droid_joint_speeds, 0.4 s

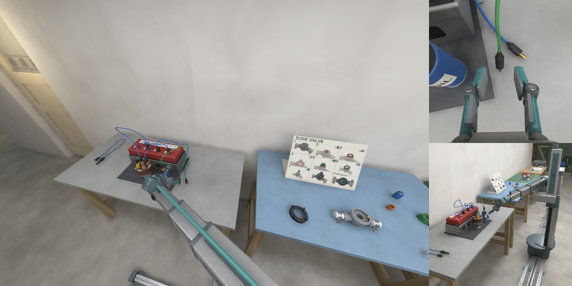R joints -61 80 142 134 -43 -70 -97, 551 606 93, 66 -13 -74, -18 -98 0, 41. Torso joints 660. Base. Camera 38 191 901, 76 19 -62, 25 -97 0

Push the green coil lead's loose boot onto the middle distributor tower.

[0.13, -0.12, 0.027, 0.027, 0.10, 0.18, -0.11, 0.58, 0.000, 0.000, 0.000, 0.000]
